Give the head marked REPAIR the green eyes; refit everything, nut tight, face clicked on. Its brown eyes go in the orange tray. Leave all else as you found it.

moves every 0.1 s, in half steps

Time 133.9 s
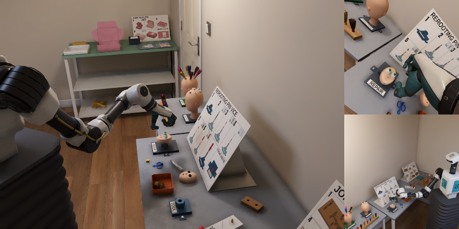C525 R483665569502600501592498539027t516518607i516576608m507544574r490540566l479539559e416632493

R495500469500464500500t501512499i501488500
R495500469500462500500i501488500
R497498470501462498500i501494500
R498498468501462498500t501503500i501495500
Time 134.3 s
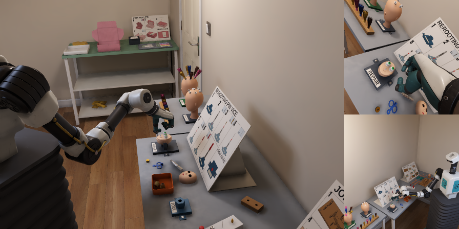C525 R482665562502600502579497562009t517529606i518563608m507544574r490540566l479539559e417638483

R496498467500462500500t500505500
R496498467500462500500t499496500i500496499m500500499
R497498470502464501500t500497500i500499500m499500500
R497500470502464501500t500498499i500499499
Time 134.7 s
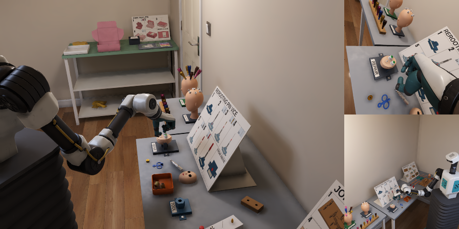C525 R482666556502600503559497581008t517529606i518560608m506544574r490540566l479539559e422641474

R497498470500462500500t501505498i501497498m500500499r500500499l500500499
R495498469501462498500t500505500i500501500m501500500r499500500l500499500
R496498467503462499500t500501500i499500500r500500501l500500501
R496498467502462501500t500502500i500498500m500500499r500500499l500500499
